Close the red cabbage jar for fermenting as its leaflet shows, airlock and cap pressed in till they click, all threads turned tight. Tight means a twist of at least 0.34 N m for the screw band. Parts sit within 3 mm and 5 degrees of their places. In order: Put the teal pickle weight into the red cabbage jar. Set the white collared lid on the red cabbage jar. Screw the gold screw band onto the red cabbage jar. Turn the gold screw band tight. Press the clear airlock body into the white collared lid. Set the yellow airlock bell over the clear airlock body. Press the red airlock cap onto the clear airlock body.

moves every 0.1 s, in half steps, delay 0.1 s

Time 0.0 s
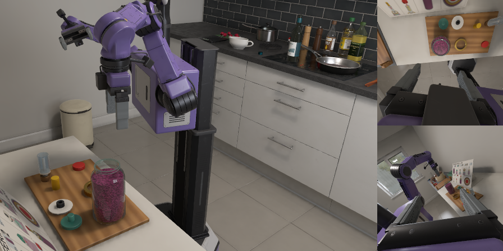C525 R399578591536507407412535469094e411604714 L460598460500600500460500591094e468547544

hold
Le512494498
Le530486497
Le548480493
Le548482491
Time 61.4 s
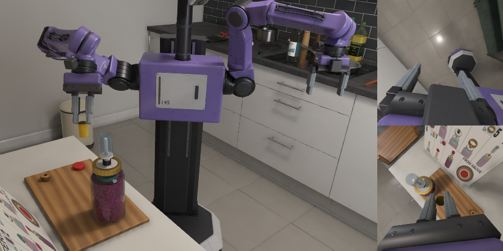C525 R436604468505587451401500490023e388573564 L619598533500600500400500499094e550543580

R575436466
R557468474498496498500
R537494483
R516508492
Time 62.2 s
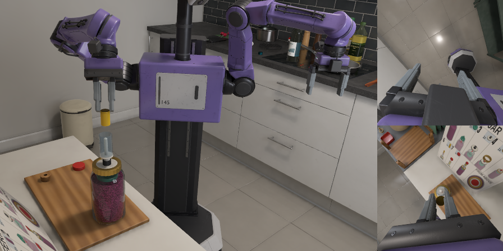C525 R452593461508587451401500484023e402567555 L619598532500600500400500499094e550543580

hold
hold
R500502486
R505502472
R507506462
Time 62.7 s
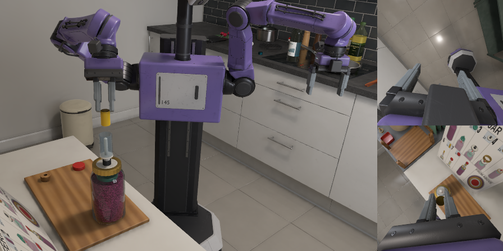C525 R452593461508587451401500484023e402567555 L619598533500600500400500499094e550543580

R507510464
R505514474
R502516486
R500522496
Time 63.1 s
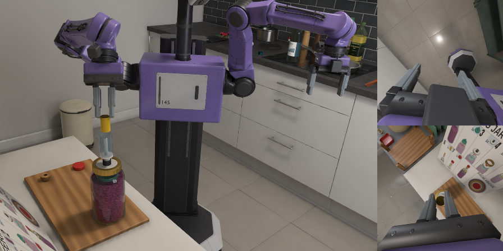C525 R453594454508587451401500484023e406568551 L619598532500600500400500499094e550543580

R500530500
R500538500
R500538500
R500530500
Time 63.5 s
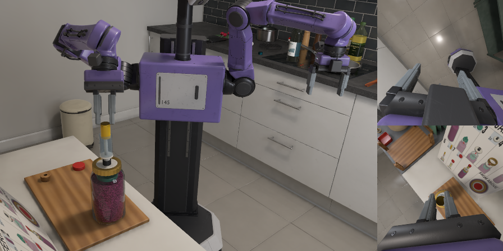C525 R453599454508586450401500485023e405570550 L619598533500600500400500499094e550543580

R500518500
R500508500
hold
hold
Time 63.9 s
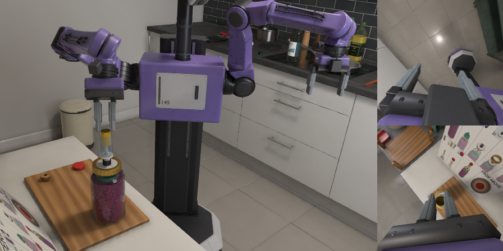C525 R453603454508587451401500484023e404571550 L619598532500600500400500499094e550543580

hold
R498500500500502502511
hold
R500500500500500500500
hold
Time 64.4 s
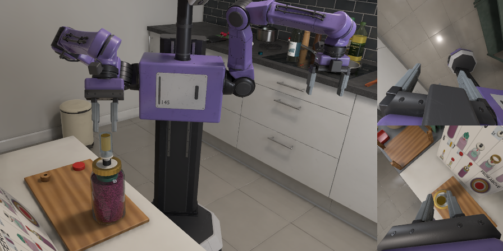C525 R453604454507587450401500485034e404571550 L619598532500600500400500499094e550543580

R498492506500498500500
R494478514500496500500
R483476533500490500500
R470492559500482500500
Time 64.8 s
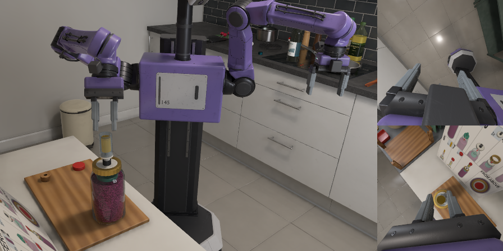C525 R453602454508587451401500484034e403570551 L619598532500600500400500499094e550543580

R455520583500474500500
R447542596500466500500
R443558600502462500503
R445568602502460500500
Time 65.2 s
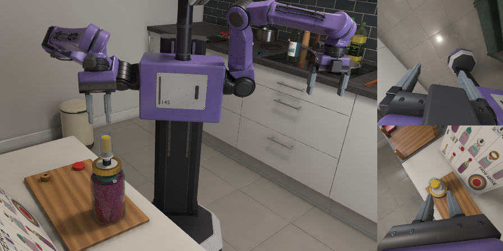C525 R446604467515586452405500470034e390574560 L619598533500600500400500499094e550543580

R447574600502458500507
R449578596502458500500
R449582592502458500510
R449588590504458500500
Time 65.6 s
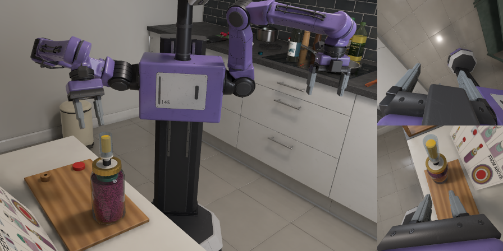C525 R436616485526586457415499447043e374588575 L619598532500600500400500499094e550543580

R449592588504460500508
R449596582502462500500
R452600577502466500503
R454608571502472502500
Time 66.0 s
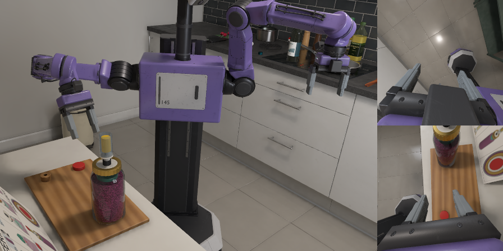C525 R427632500536586465430500428061e366607590 L619598532500600500400500499094e550543580

R458610559502482502500
R463612547
R471600531
R481580517
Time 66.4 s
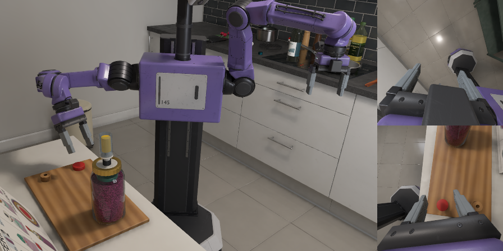C525 R419651511540586470441499420064e366625603 L619598533500600500400500499094e550543580

R492552508
R498526502
R500510500
hold
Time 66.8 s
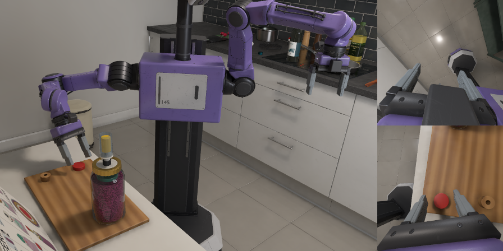C525 R417663514540587470441500420064e367629608 L619598532500600500400500499094e550543580

hold
hold
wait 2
R498510502
R498522502
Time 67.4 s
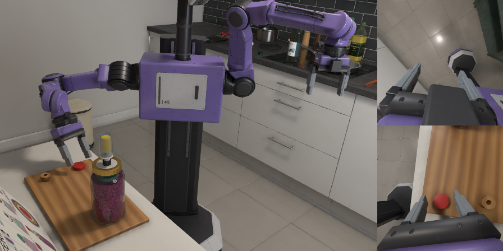C525 R417663514540587470441500420064e367629608 L619598532500600500400500499094e550543580

R498526502
R498522500
R500512500
hold
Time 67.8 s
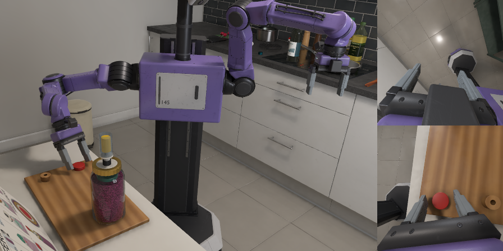C525 R416667514540587470441500420064e368630609 L619598532500600500400500499094e550543580

hold
R500500500500500500460
R500500500500500500460
R500500500500500500460
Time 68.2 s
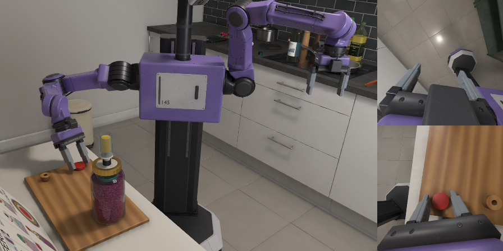C525 R416668514540587470441500420041e368630609 L619598532500600500400500499094e550543580

R500500500500500500490
R500494500500500500490
R504472494500502500490
R510444488500508500500
R521416475500516500500
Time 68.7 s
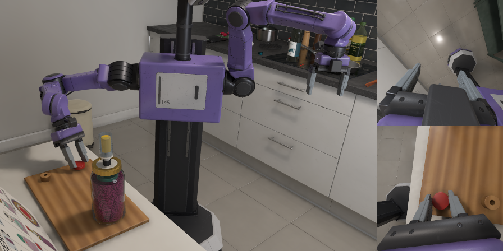C525 R417665513540587470440500420040e368630609 L619598533500600500400500499094e550543580

R527398465500524500500
R533390455500530500500
R538390451500532500500
R540392447500534500500
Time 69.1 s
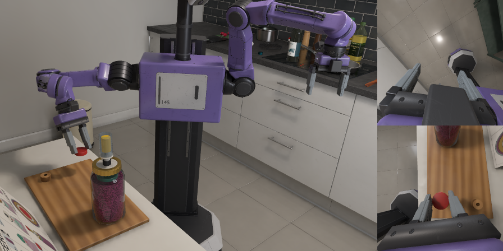C525 R421647507534587465428500430040e365622600 L619598532500600500400500499094e550543580

R542394445498536498500
R542396441498536498500
R542400437498536500500
R544402433498536500500
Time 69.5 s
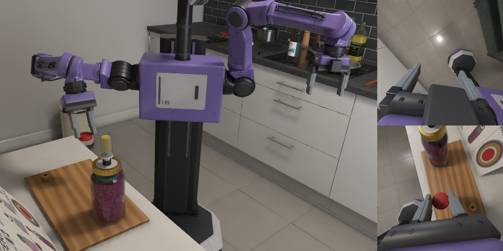C525 R429628497526587458415500448040e366603587 L619598533500600500400500499094e550543580

R546406431498536500500
R550410428498536500500e560408430
R550414424498534500500
R555420420498532500500
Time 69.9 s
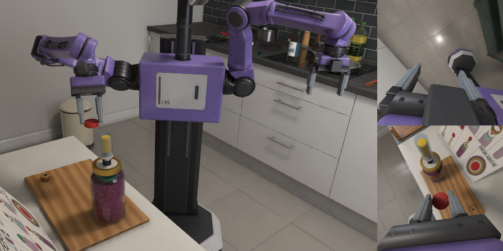C525 R436613486517587454406500466040e375584575 L619598532500600500400500499094e550543580

R555428416498528500500
R555444418498520500500
R550462424498512500500
R536488443
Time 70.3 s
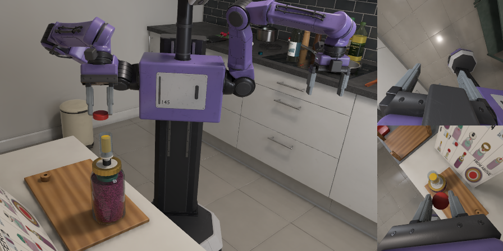C525 R448599470508587451401500484040e391571562 L619598532500600500400500499094e549543580

R519508465
R504512484
R498508494
hold
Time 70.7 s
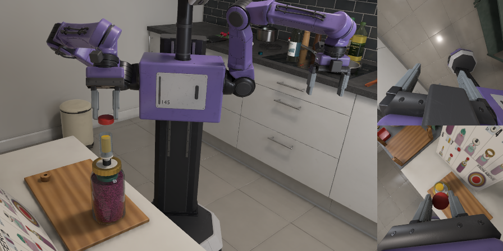C525 R451599463507587451401500485040e398569556 L619598532500600500400500499094e550543580

R500502500
hold
hold
hold
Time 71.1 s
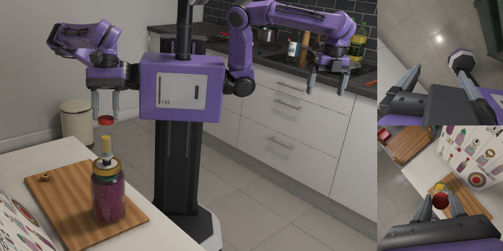C525 R451600463507587451401500485040e398569556 L619598532500600500400500499094e550543580

hold
R500500500
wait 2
R502500488488500498500
R503500476476500495500
R505500466466500495500
R505502464466500495500
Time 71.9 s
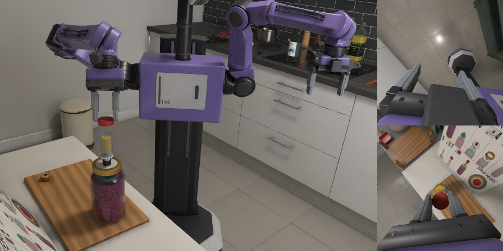C525 R452600461508584446401500485040e397570556 L619598532500600500400500499094e550543580

R505504468474500495500
R505508476482498497500
R502510486
R502512494496500500500
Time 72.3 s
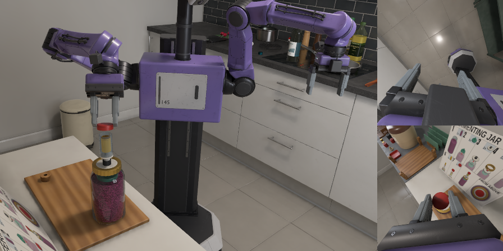C525 R453600455510573432401500485040e394573556 L619598532500600500400500499094e550543580

R500510498
R500510498502500500500
R500508496510500502500
R500508494520500503500
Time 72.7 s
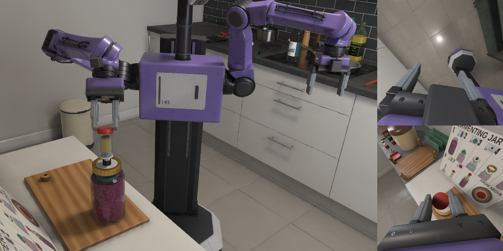C525 R453602454510572431401500485040e393574556 L619598532500600500400500499094e550543580

R502506496528500505500
R502506498530500505500
R500506498526500505500
R500506500522500503500
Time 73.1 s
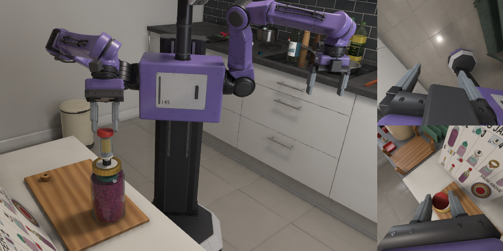C525 R453604454509581442401500485040e399573552 L619598532500600500400500499094e550543580

hold
R500500502506500500500
hold
hold
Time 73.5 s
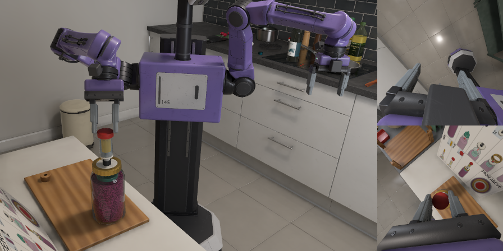C525 R453604454508587451401500485040e403572550 L619598532500600500400500499094e550543580

hold
R500506500
R500512500
R500518500
R500516500
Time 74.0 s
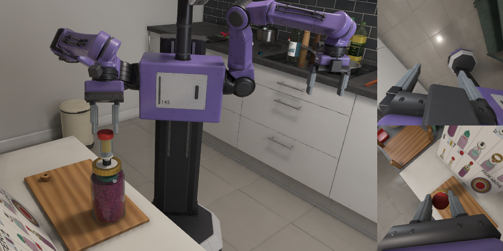C525 R453605454508587451401500485040e403572550 L619598532500600500400500499094e550543580

R500518500
R500520498
hold
hold
R500512496
